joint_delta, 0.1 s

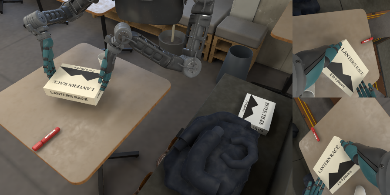R joints -36 40 42 133 82 -85 96, 345 -346 852, 23 90 -37, 32 -43 -85, 30, tips 55 104 74, 27 144 96, 4 153 102, -18 144 98. L joints 28 1 -61 117 21 -92 152, 360 -204 858, 8 -92 -38, -40 -38 83, 29, tips 55 -104 74, 27 -143 97, 4 -153 102, -18 -144 99. Torso joints 229. Base. Camera 1094 186 1507, -68 -13 -72, -19 98 0

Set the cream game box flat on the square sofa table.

R498480470481509522457485t500500500i499497504m502481517r502489511 L468509488491484565499485t500500500i500511510m499516515r500503503 B500500500
